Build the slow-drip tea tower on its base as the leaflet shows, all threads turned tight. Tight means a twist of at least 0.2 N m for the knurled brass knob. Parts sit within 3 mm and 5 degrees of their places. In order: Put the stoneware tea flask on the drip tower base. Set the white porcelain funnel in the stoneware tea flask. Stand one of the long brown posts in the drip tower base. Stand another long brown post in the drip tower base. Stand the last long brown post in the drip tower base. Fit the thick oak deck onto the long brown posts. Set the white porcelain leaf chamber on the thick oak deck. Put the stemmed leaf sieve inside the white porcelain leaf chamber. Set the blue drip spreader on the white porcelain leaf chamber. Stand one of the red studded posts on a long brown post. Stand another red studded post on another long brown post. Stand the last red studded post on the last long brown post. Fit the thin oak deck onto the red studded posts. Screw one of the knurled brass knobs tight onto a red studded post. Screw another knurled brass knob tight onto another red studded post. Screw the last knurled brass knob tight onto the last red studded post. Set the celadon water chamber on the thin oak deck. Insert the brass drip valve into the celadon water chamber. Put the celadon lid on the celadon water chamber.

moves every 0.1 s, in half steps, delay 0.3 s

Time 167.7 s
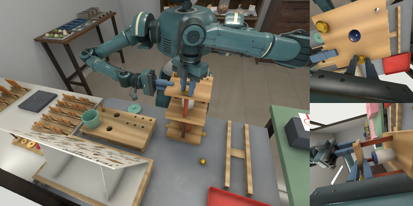C544 R513596380594500467501600501012e407594451 L523593366499600500558501418025e597556360

hold
hold
L501504499500500500510
hold
L500504500
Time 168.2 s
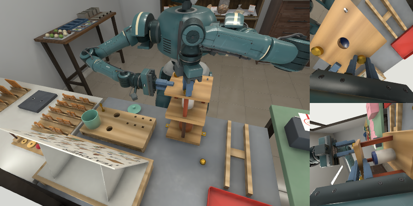C544 R513596380594500467501600501012e407594451 L523593366499600500517500401025e596558359

hold
L500500500500492500500
L500496500500452500500
L499494501499408499500e501480504
L499496501499384499500
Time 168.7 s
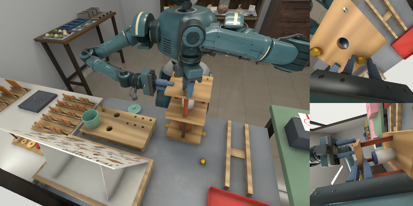C544 R513596380594500467501600501012e407594451 L523594366499600500517500402035e596559359

L500500500500380500500
L501500499501380501500e508480506
L501500499500380500500
L500500500500380500500
L499500501500380500500
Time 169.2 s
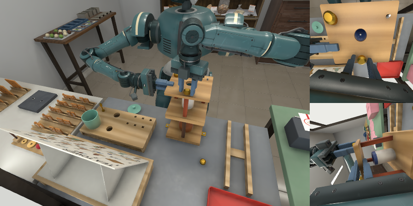C544 R513596380594500467501600501012e407594451 L523594366499600500587500451035e596555360

L500500500500380500500e504478507
L500500500500380500500
L500500500500380500500
L500500500500380500500e505476509
L500500500500380500500
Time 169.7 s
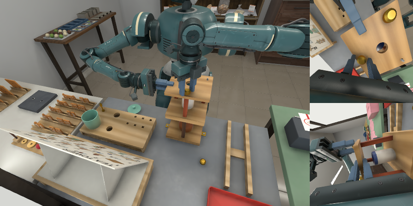C544 R513596380594500467501600501012e407594451 L523593366500600499583501556035e597549362

L500500500500380500500
L500500500500380500500
L500500500499380501500e504472513
L500500500500380500500
L500500500500380500500
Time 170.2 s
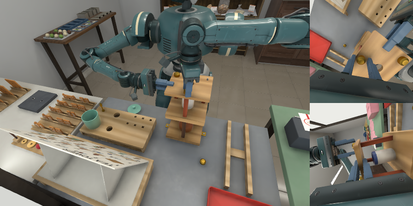C544 R513596380594500467501600501012e407594451 L523593366500600500488500599035e598544364

L499500499500380500500
L501500499500380500500e500470517
L501500499500380500500
L500500500500380500500
L499500501500380500500
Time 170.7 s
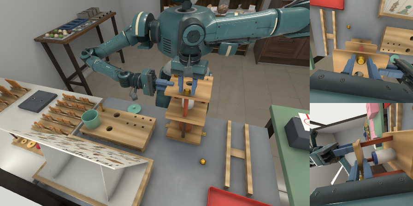C544 R513596380594500467501600501012e407594451 L523594366500600499406500534035e598537367

L500498500500380500500
L500500500500380500500e494466523
L500500500500388500479
L500500500500430500500
L501500499500474500500
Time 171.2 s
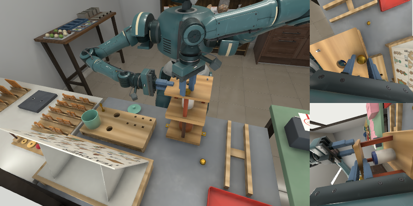C544 R513596380594500467501600501012e407594451 L523593366500600499427499431035e598530372

hold
L500500500500508500500
L500500500500548500500
L500500500500594500500
L501500499500616500500
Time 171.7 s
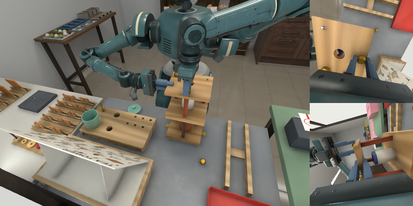C544 R513596380594500467501600501012e407594451 L523593366500600499462499408025e597525375

L500500500500620500500e505528482
L500500500500620500500
L500500500500620500500
L500500500500620500500
L500500500500620500500e502524487
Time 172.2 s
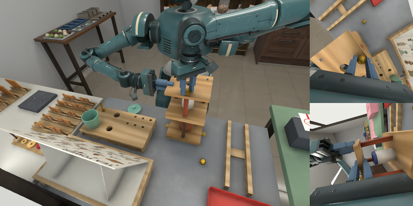C544 R513596380594500467501600501012e407594451 L523593366500600499404499471025e598531371

L500500500500620500500
L500500500500620500500
L500500500500620500500
L499500499500620500500e499522490
L499500499500620500500
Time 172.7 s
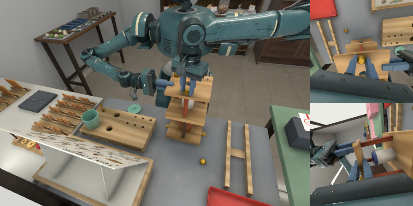C544 R513596380594500467501600501012e407594451 L523593366500600499431500572025e599539366

L500500500500620500500
L500500500500620500500e500520492
L500500500500620500500
L499500501500620500500
L499500501500622500500e499520493
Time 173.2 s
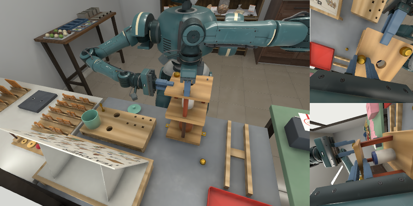C544 R513596380594500467501600501012e407594451 L523593366500600499533501594025e598546363

L500500500501622501500
L500500500501620501500
L500500500500620500500
L499500501500620500500e496514496
L500500500500620500500
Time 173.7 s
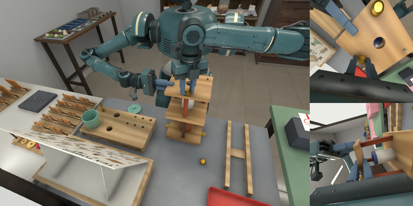C544 R513596380594500467501600501012e407594451 L523594366499600500599501512025e597551361

L500500500500620500500
L500500500500620500500
L499500501500612500500e494512497
L499500501500572500500
hold
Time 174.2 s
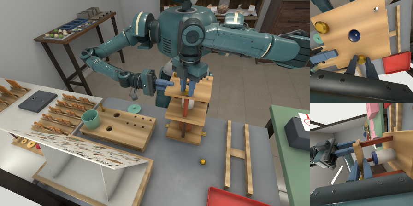C544 R513596380594500467501600501012e407594451 L523594366500600500556500417025e596556360

L500500500501504501500
hold
hold
L500500500500500500510
hold
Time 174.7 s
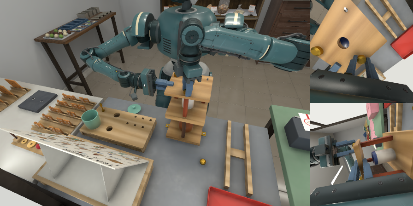C544 R513596380594500467501600501012e407594451 L523594366500600500517500401025e595558359

hold
hold
L500500500500492500500
L500500500500452500500
L500500500500408500500
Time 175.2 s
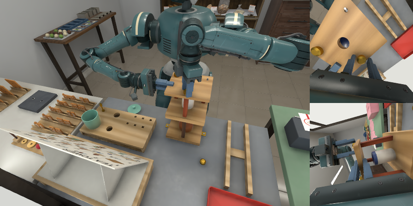C544 R513596380594500467501600501012e407594451 L523594366499600500517500401035e596558359

L501498499500384500500
L501498499500380500500e506478506
L500500500500380500500
L500500500500380500500
L500500500500380500500e506480506
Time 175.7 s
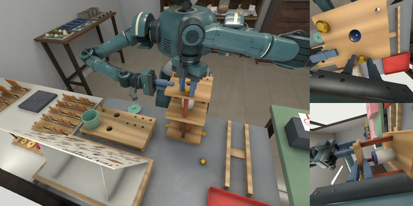C544 R513596380594500467501600501012e407594451 L523593366500600499575500433035e596556360

L500500500501380501500
L501500501501380501500
L500500500500380500500e505476509
L500500500500380500500
L500500500500380500500
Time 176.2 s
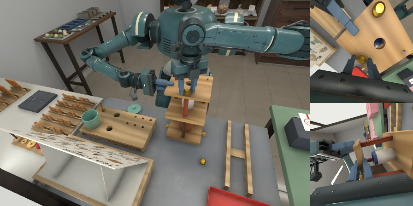C544 R513596380594500467501600501012e407594451 L523593366499600500593501536035e597551361

L501500499500380500500
L500500500500380500500e501474510
L500500500500380500500
L500500500500380500500
L500500500500380500500
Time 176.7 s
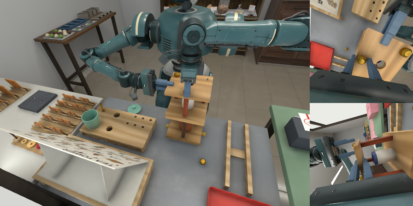C544 R513596380594500467501600501012e407594451 L523593366499600499510501600035e598545363

L500500500500380500500e500470514
L500500500500380500500
L500500500500380500500
L500500500500380500500
L500498500500380500500
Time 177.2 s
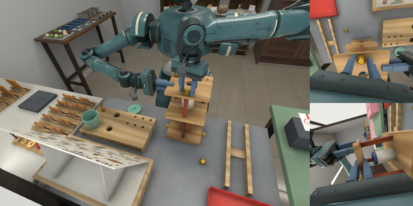C544 R513596380594500467501600501012e407594451 L523594366500600499416500554035e598538366

L500498500500380500500e497468520
L500500500500380500500
L500500500500380500500
L500500500500388500479
L500500500500428500500
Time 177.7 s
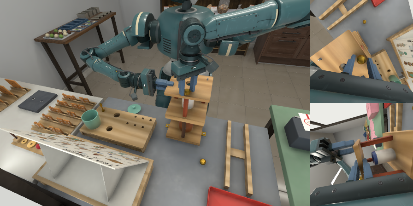C544 R513596380594500467501600501012e407594451 L523593366500600499414499449035e598531371

hold
L501500499500496500500
L500500500500508500500
L500500500500550500500e502508493
L500500500500594500500
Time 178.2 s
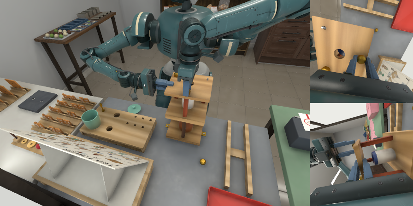C544 R513596380594500467501600501012e407594451 L523593366500600499463499407025e597526374

L500500500500616500500
L500500500500620500500
L500500500500620500500
L500500500500620500500e503526486
L500500500500620500500
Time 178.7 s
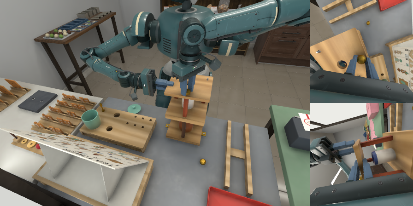C544 R513596380594500467501600501012e407594451 L523593366500600499413500451025e598530371

L500500500500620500500
L500500500500620500500
L500502500500620500500e500524489
L500502500500620500500
L500502500500620500500
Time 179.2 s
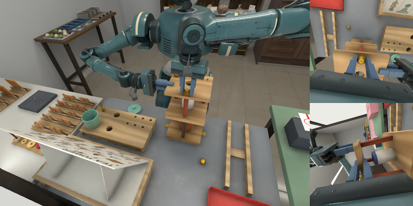C544 R513596380594500466501600501012e407594451 L523593366500600499417500556025e598538367

L500502500500620500500e499522490
L500500500500620500500
L500500500500620500500
L500502500500620500500
L500502500501620499500e496520493
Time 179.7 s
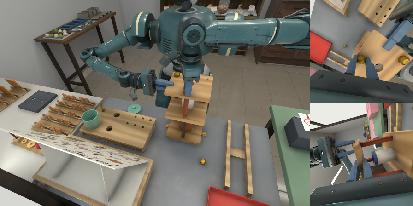C544 R513596380594500467501600501012e407594451 L523593366499600499512501599025e599544364

L500502500501620499500
L500502500500620500500
L500502500500622500500e494518494
L500502500500622500500
L499502501500620500500
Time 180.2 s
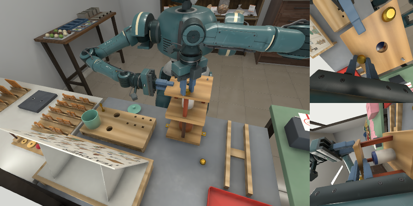C544 R513596380594500467501600501012e407594451 L523593366499600500594501534025e598550362

L500502500500620500500
L500502500500620500500e492512497
L500502500500620500500
L499502501500612500500
L499502501500572500500
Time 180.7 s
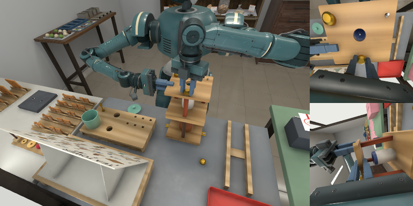C544 R513596380594500467501600501012e407594451 L523594366499600500573500431025e596556360

hold
hold
hold
L500500500500500500510
hold
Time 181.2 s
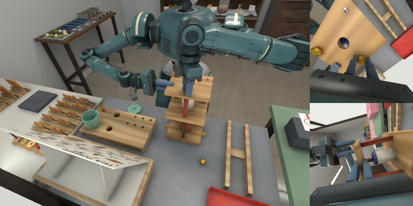C544 R513596380594500467501600501012e407594451 L523594366500600499517500401025e595558359

hold
hold
L500500500501474501500
L500500500500428500500
L501498499500392500500
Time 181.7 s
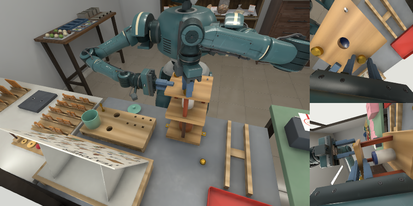C544 R513596380594500467501600501012e407594451 L523594366500600499517499401035e595558359

L500498500500382500500e506478506
L501500499500380500500
L500500500500380500500
L500500500500380500500
L500500500500380500500e504476507
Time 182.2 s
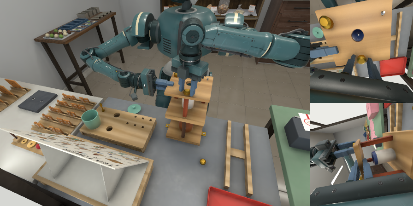C544 R513596380594500467501600501012e407594451 L523593366500600500581500442035e596556360

L500500500500380500500
L500500500500380500500
L500500500500380500500
L500500500500380500500e505476509
L500500500500380500500
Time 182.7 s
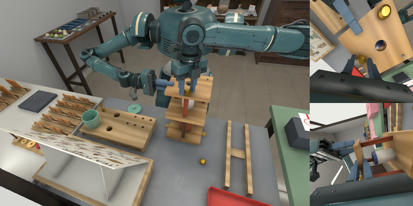C544 R513596380594500467501600501012e407594451 L523593366500600500589500546035e597550362

L500500500499380501500
L500500500499380501500
L500500500500380500500e503474511
L500500500500380500500
L500500500500380500500
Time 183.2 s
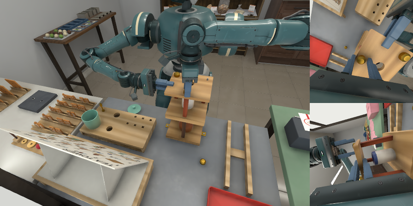C544 R513596380594500467501600501012e407594451 L523593366499600499499501600035e598545364

L501500499500380500500
L500500500500380500500e500470514
L500500500500380500500
L500500500500380500500
L499500499500380500500
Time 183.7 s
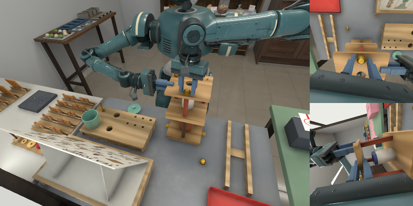C544 R513596380594500467501600501012e407594451 L523594366500600499410500544035e598538367

L500498500500380500500e497468520
L500498500500380500500
L500500500500380500500
L500500500500406500479
L500500500500452500500
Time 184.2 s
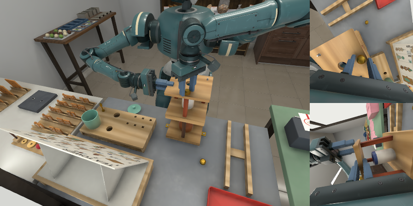C544 R513596380594500467501600501012e407594451 L523593366500600499420500440035e598531371

hold
hold
L500500500500528500500
L500502500500574500500
L500502500500608500500e506524483
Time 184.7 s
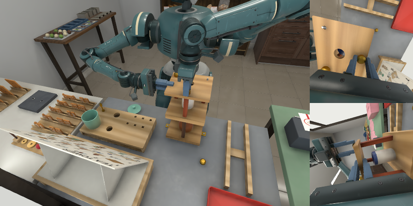C544 R513596380594500467501600501012e407594451 L523593366500600500463500407025e597526374

L500502500500618500500
L500502500500620500500
L500502500500620500500
L500502500501620501500
L500502500501620501500e505526487
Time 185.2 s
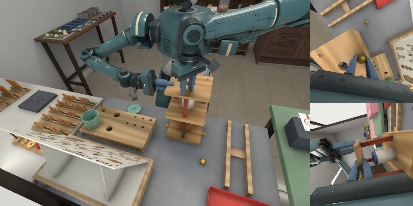C544 R513596380594500466501600501012e407594451 L523593366500600499408500461025e597530371

L500502500500620500500
L500502500500622500500
L499502499500622500500
L500502500501620501500e502524490
L500502500501620501500
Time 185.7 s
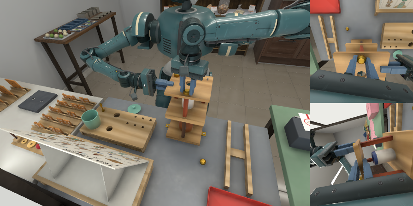C544 R513596380594500466501600501012e407594451 L523593366500600499423501564025e598538367

L500502500500620500500
L500502500500620500500
L500502500500620500500e497520491
L500502500500620500500
L500502500500620500500
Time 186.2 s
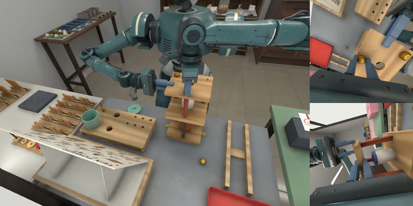C544 R513596380594500467501600501012e407594451 L523593366499600499523501597025e598545364

L500502500500620500500
L500502500500620500500e496514496
L500502500501620499500
L500502500501620499500
L500502500500620500500
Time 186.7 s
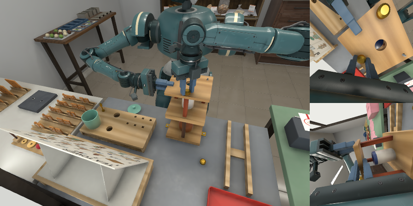C544 R513596380594500467501600501012e407594451 L523593366499600499597501524025e598551361

L500502500500622500500
L500502500500622500500e494512497
L499502501500620500500
L499502501500594500500
L500502500501548501500
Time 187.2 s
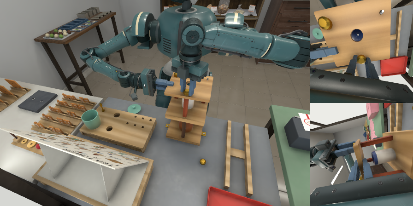C544 R513596380594500467501600501012e407594451 L523593366500600500565500424025e596556360

hold
hold
hold
L500502500501500499510
hold
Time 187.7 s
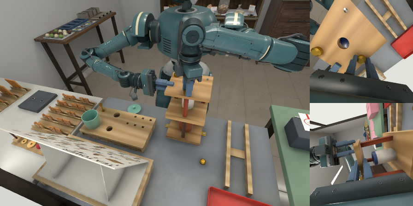C544 R513596380594500467501600501012e407594451 L523594366499600500516500401025e596558359

hold
hold
L500498500500472500500
L500498500499428501500
L500498500499394501500
L500498500500384500500e507482504
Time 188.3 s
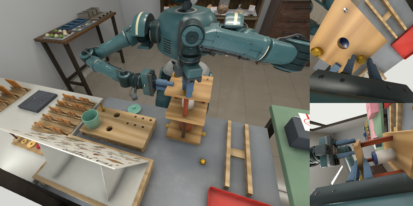C544 R513596380594500467501600501012e407594451 L523594366500600500516500401035e595558359

L500500500501382499500
L500500500500382500500
L500500500500382500500e506480506
L500500500500382500500
L500500500500382500500
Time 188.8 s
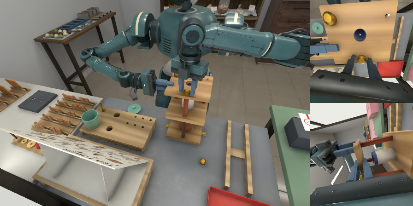C544 R513596380594500467501600501012e407594451 L523593366500600500586500450035e596555360

L500500500500382500500e507478507
L500498500500382500500
L501500499500382500500
L500500500500382500500
L500500500500382500500e504474510
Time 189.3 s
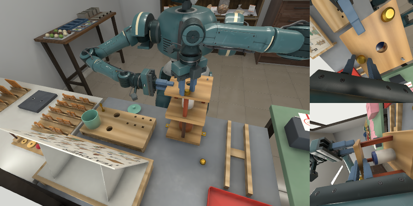C544 R513596380594500467501600501012e407594451 L523593366499600500585501553035e598550362

L500500500500382500500
L500500500500382500500
L500500500500382500500
L500500500500382500500e501474513
L500500500500382500500
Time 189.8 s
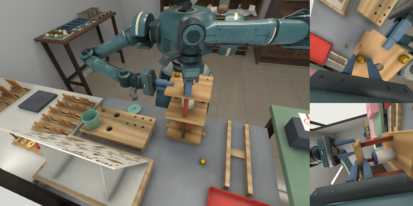C544 R513596380594500467501600501012e407594451 L523593366499600500493500600035e598544364

L500500500500382500500
L500500500500382500500
L500500500500382500500e498468516
L500500500500382500500
L500500500500382500500
